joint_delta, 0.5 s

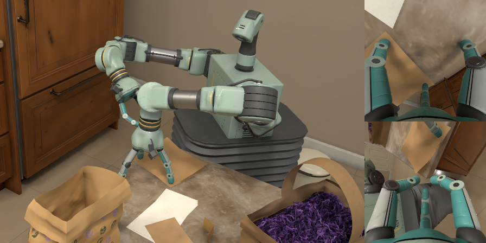R joints 94 19 -78 94 -70 80 -72, 395 104 971, -42 66 -63, 32 -54 -78, 25, tips 0 -21 146, 18 10 146, -18 10 146. L joints -34 132 37 110 -87 88 42, 439 319 925, 3 2 -100, 90 44 4, 142, tips 0 82 146, 72 -40 146, -72 -41 146. Torso joints 196. Camera 708 1365 1711, -29 -82 -49, -96 27 11

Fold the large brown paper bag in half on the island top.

R500500500500500500500501t500500500i500500500m500500500 L518483483522485500564491t500500500i495501501m505500501
